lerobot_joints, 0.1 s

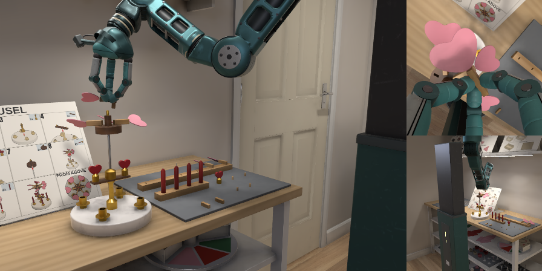R joints -34 30 98 37 -98 127, 450 328 1095, 11 9 -99, 16 -98 -7, 4, tips 0 -8 151, 14 8 152, -6 4 152. Torso joints 832. Base. Camera -368 689 1162, 77 -61 -18, -62 -78 0
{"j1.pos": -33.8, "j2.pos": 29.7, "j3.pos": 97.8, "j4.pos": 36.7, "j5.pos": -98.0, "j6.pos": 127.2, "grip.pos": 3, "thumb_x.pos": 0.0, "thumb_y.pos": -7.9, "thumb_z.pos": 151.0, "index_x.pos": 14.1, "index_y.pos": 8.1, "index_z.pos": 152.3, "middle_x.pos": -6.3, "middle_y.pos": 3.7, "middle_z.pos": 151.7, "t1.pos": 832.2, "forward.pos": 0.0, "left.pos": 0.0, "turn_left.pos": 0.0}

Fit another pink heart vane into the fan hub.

{"j1.pos": -38.6, "j2.pos": 35.6, "j3.pos": 87.5, "j4.pos": 40.4, "j5.pos": -100.7, "j6.pos": 120.4, "grip.pos": 0, "thumb_x.pos": 0.0, "thumb_y.pos": -1.7, "thumb_z.pos": 148.3, "index_x.pos": 2.3, "index_y.pos": 1.8, "index_z.pos": 146.9, "middle_x.pos": 3.6, "middle_y.pos": -1.7, "middle_z.pos": 145.6, "t1.pos": 832.1, "forward.pos": -0.1, "left.pos": 0.0, "turn_left.pos": 0.0}
